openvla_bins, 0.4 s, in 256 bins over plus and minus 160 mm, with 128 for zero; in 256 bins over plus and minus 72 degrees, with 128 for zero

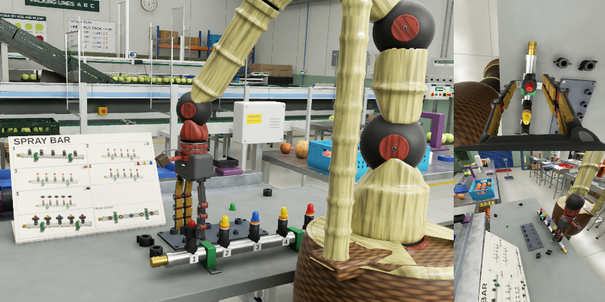R -83 177 1102, -3 98 18, -60 -16 79, 63. Base. Camera 1337, 4 -98 -18

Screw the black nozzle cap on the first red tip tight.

129 128 129 131 46 113 122 128 128 128
